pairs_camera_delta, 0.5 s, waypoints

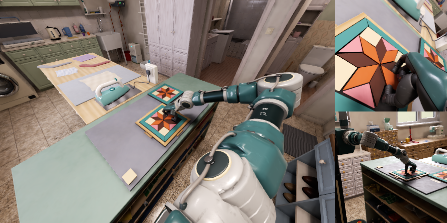R 14 44 736, 1 72 69, -77 -43 46, 17, tips 17 24 107, 17 68 108, 7 45 63, -10 43 56, -22 41 51. Base. Head -48 44. Camera 574, 0 -72 -70

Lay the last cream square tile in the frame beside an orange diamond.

position x=-15 y=+6 z=-33 rotation rx=-0.1 ry=-3.0 rz=-2.8 grip=+15 thumb thumb_x=-1 thumb_y=-11 thumb_z=+3 index index_x=-2 index_y=+12 index_z=+2 middle middle_x=+0 middle_y=-1 middle_z=+6 ring ring_x=+0 ring_y=-3 ring_z=+5 little little_x=+1 little_y=-2 little_z=+4 | base forward=+0 left=+0 turn_left=+0.0
